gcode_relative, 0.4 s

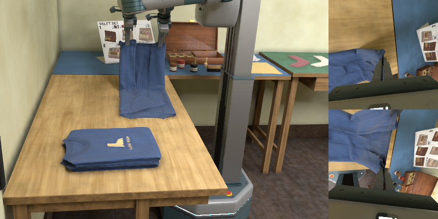R 308 -123 253, 0 -50 -86, 0 -86 50, 4. L 492 -128 255, 0 -38 -93, 0 -93 38, 4. Base. Camera 616 1995 710, -15 -92 -37, -99 14 5

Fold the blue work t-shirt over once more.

T1 G91 G1 X0.0 Y0.0 Z0.0 A0.0 B0.0 C0.0 S0.0
T2 G91 G1 X0.0 Y0.0 Z0.0 A0.0 B0.0 C0.0 S0.0
